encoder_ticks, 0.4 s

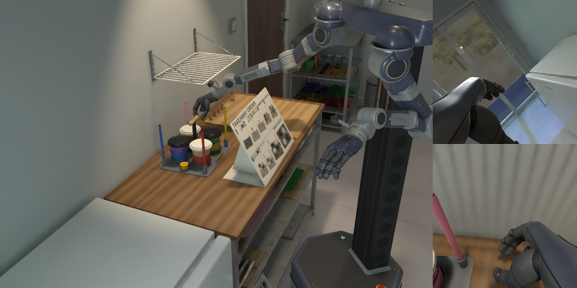R joints 68 54 -82 45 56 -25 46, 581 -550 98, 39 29 -87, 57 -82 -2, 27, tips 15 26 125, 23 68 125, 7 68 126, -10 40 66, -22 39 60. L joints -8 -32 36 135 2 -42 17, 359 388 287, 43 25 -87, -75 -43 -50, 96, tips 15 12 123, 21 -106 124, 4 -106 125, -13 -107 122, -28 -104 102. Torso joints 727. Base. Camera 906 1380 1009, -18 -86 -48, -97 23 -5
2825,2660,1113,2557,2689,1762,2574,27,15,26,125,23,68,125,7,68,126,-10,40,66,-22,39,60,1957,1683,2458,3588,2075,1569,2245,96,15,12,123,21,-106,124,4,-106,125,-13,-107,122,-28,-104,102,727,0,0,2048

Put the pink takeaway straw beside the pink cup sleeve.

2757,2684,1076,2459,2686,1754,2638,27,15,25,125,23,68,125,6,68,126,-10,40,65,-21,39,59,1957,1683,2459,3587,2076,1569,2244,96,15,12,123,21,-106,124,4,-106,125,-13,-107,122,-28,-104,102,727,0,0,2048
